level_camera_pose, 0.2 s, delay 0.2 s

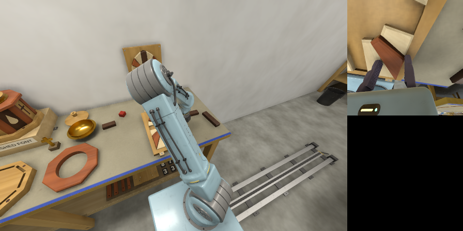R 56 576 497, 0 100 0, 61 0 80, 52. Base. Head -22 45. Camera 1457, 0 71 71, 100 0 0
R514644374500600500561500580052 B500500500 E500500

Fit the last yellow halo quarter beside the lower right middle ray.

R514639379500600501555499584052
